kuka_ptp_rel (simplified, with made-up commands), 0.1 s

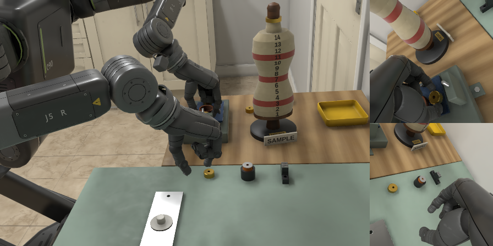R joints 100 80 -90 112 92 -54 -3, 478 -329 103, 0 1 -100, 83 56 0, 15, tips 15 26 124, 15 68 126, 7 43 74, -10 40 66, -21 39 60. L joints 106 8 -103 106 57 -87 108, 474 -48 60, 0 0 -100, -99 -11 0, 12, tips 14 -27 124, 16 -65 125, 6 -44 69, -10 -40 61, -21 -40 55. Torso joints 183. Base. Camera 560 -923 518, -14 87 -48, 99 10 -10

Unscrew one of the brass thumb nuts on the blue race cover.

R: GRIP(15.2)
L: PTP_REL {A1 0.14, A2 3.19, A3 -0.40, A4 0.45, A5 0.76, A6 8.37, A7 -11.69}
L: GRIP(12.3)
L: SET_middle({middle_x 0.0, middle_y 0.0, middle_z 1.2})
L: SET_little({little_x -0.2, little_y 0.0, little_z 2.1})
